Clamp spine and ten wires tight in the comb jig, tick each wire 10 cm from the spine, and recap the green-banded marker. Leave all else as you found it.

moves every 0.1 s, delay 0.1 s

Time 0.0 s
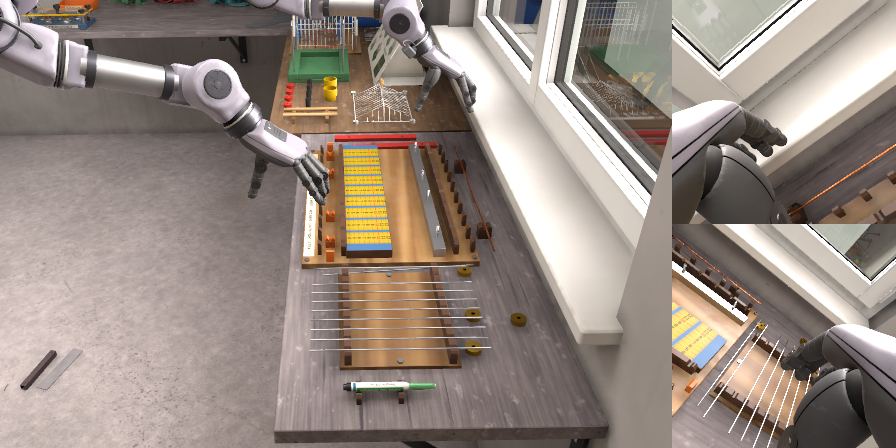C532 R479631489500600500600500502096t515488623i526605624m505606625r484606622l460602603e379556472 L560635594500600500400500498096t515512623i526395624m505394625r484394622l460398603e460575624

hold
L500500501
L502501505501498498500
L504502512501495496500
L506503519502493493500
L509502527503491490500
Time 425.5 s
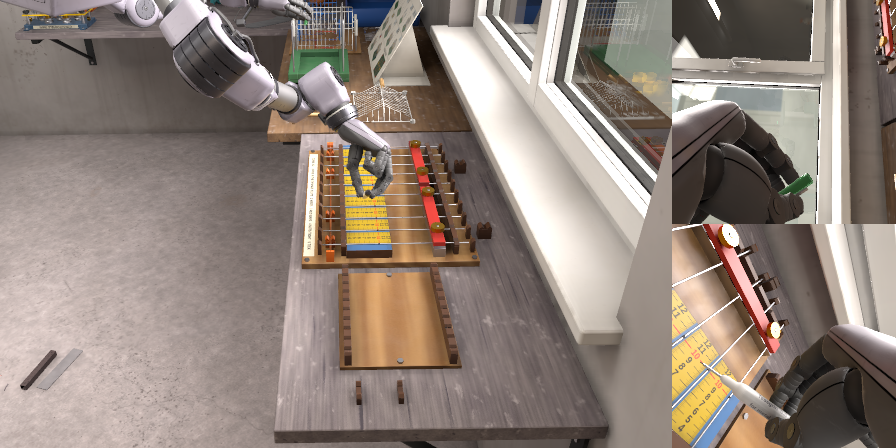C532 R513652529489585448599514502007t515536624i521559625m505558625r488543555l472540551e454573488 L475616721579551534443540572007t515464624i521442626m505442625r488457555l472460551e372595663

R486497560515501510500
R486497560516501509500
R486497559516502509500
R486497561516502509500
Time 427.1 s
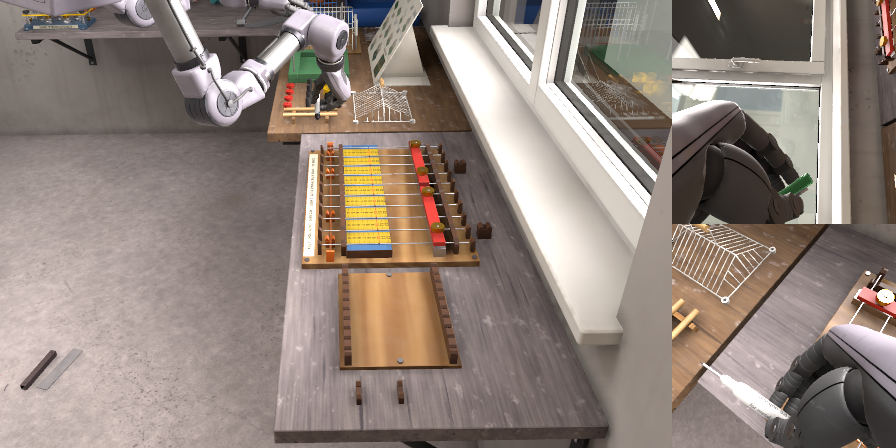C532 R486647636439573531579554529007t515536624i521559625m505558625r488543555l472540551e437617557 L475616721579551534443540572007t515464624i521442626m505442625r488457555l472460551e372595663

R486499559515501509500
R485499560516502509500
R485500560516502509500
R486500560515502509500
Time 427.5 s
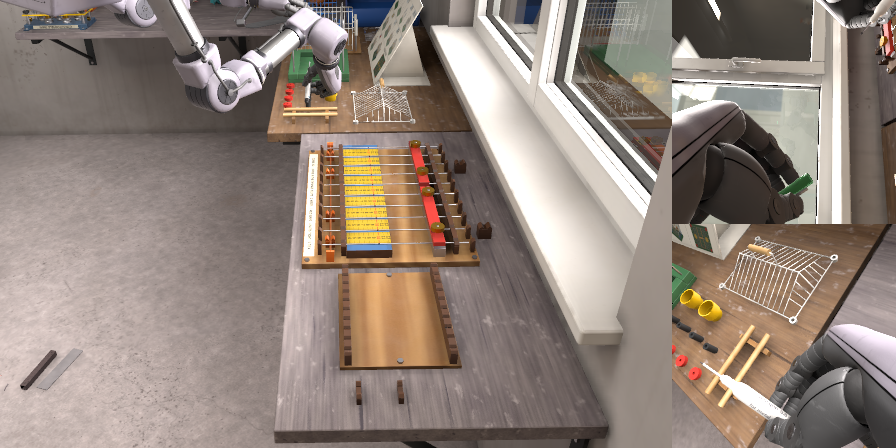C532 R479645663430554547572557541007t515536624i521559625m505558625r488543555l472540551e434616573 L475616721579551534443540572007t515464624i521442626m505442625r488457555l472460551e372595663

R486500560515502509500
R486499560515502508500
R489496555513502507500
R493492548511502506500
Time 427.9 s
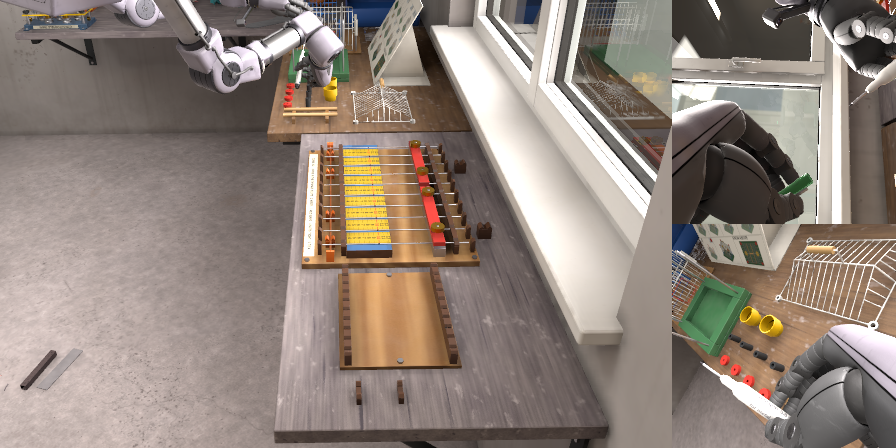C532 R472644690425533558565556552007t515536624i521559625m505558625r488543555l472540551e434610588 L475616721579551534443540572007t515464624i521442626m505442625r488457555l472460551e372595663

R499488535
R503486520502501501500
R503491507
R502498501
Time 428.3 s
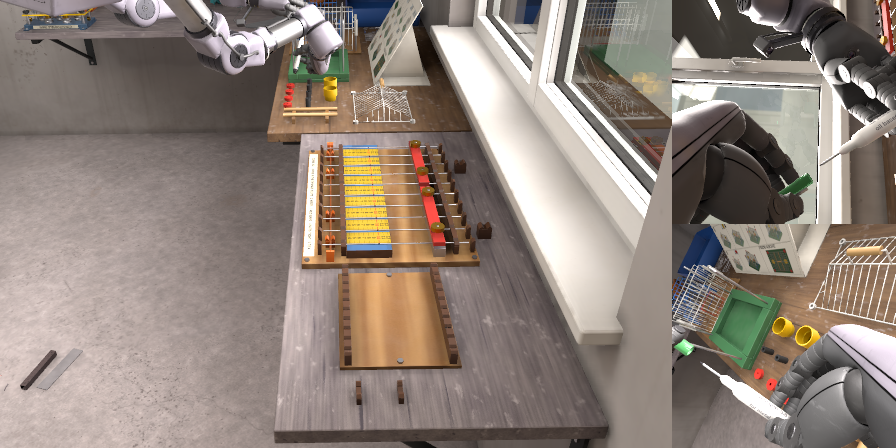C532 R471638703425524561563555556007t515536624i521559625m505558625r488543555l472540551e437603598 L475616721579551534443540572007t515464624i521442626m505442625r488457555l472460551e372595663

hold
hold
hold
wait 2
R500501499
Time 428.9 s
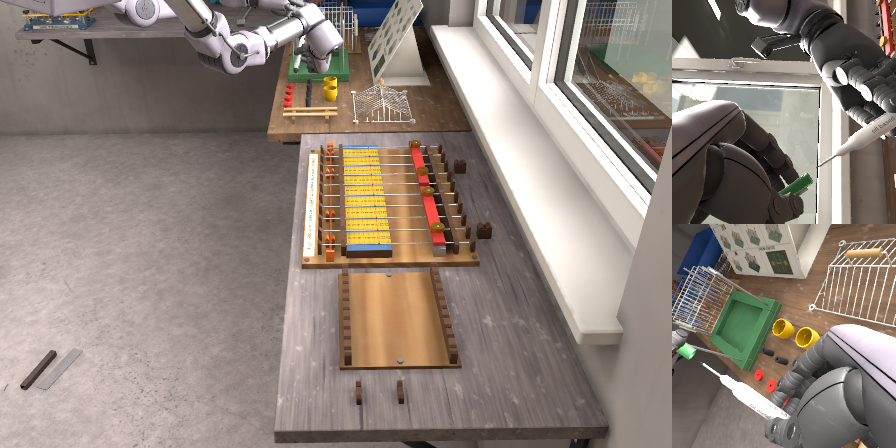C532 R472638703425525561563554555007t515536624i521559625m505558625r488543555l472540551e437603599 L475616721579551534443540572007t515464624i521442626m505442625r488457555l472460551e372595663

hold
hold
hold
B498497496
B492491483
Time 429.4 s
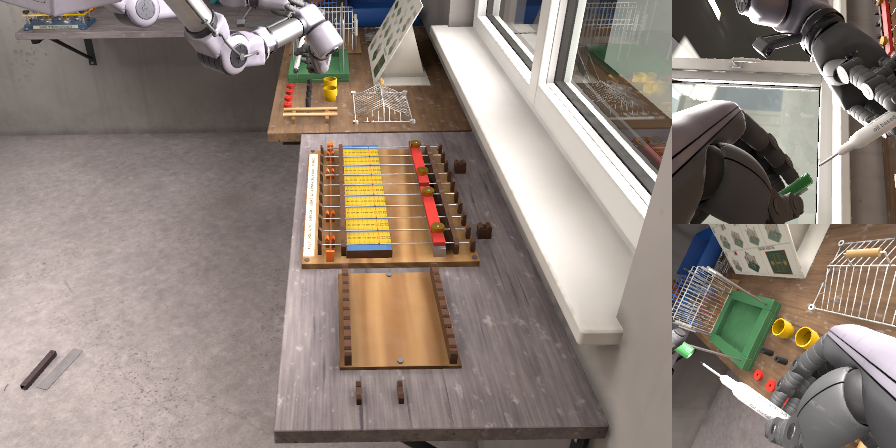C532 R472638703425525561563554555007t515536624i521559625m505558625r488543555l472540551e437603598 L475616721579551534443540572007t515464624i521442626m505442625r488457555l472460551e372595663

B484482466
B475474450
B470468441
B467465435
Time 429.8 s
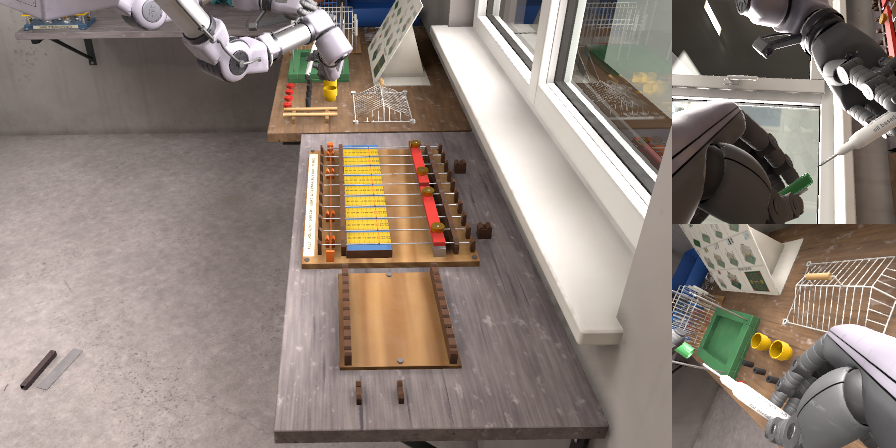C532 R484638684431525568568554549007t515536624i521559625m505558625r488543555l472540551e440603583 L488616702582551526450540577007t515464624i521442626m505442625r488457555l472460551e380595653

B468466436
B470470441
B477476454
B485484469
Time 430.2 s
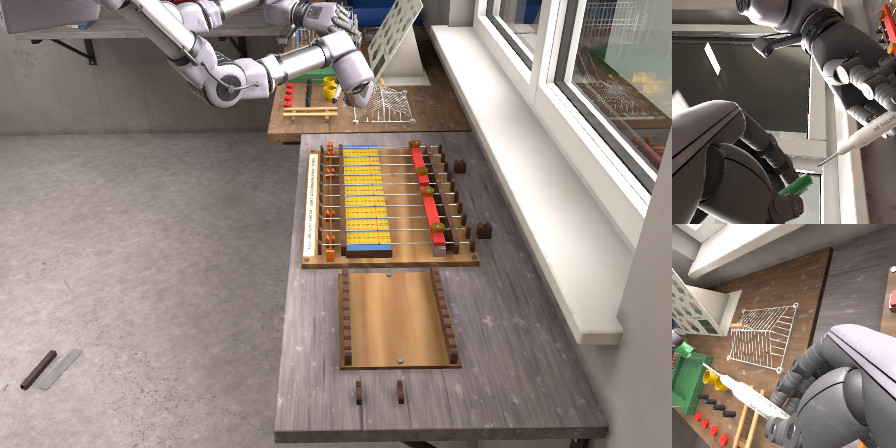C532 R503639638445525579576554536007t515536624i521559625m505558625r488543555l472540551e441603548 L511617654585551511466540585007t515464624i521442626m505442625r488457555l472460551e396595628

B494493486
hold
hold
hold
